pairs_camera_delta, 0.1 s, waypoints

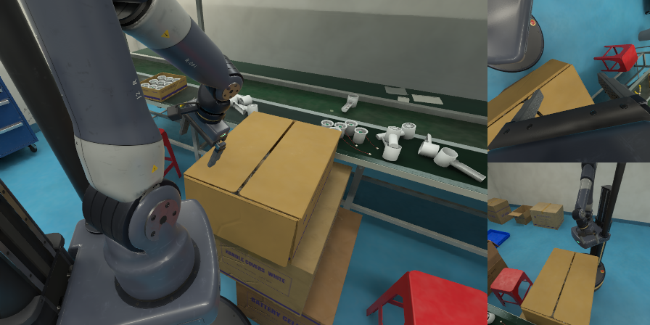R -122 -43 669, -35 55 76, -66 -72 22, 110. Camera 1381, -1 -79 -61

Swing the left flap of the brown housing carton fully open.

position x=+17 y=+55 z=+7 rotation rx=+5.5 ry=-10.3 rz=-2.7
